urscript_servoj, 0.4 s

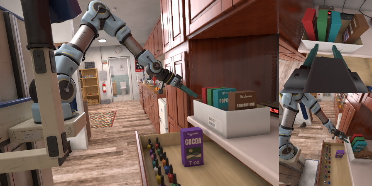R joints 32 34 -40 120 17 -14 15, 360 -721 1047, 0 -79 -62, -100 0 0, 48. Torso joints 721. Camera -408 -394 1171, 99 -7 -12, -8 -99 -8
servoj([0.5529, 0.5929, -0.6942, 2.0945, 0.2883, -0.2511, 0.2593])
rq_move(101)
set_torso([0.721])

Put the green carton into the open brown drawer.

servoj([0.5312, 0.6233, -0.7644, 1.9038, 0.3239, -0.0730, 0.2351])
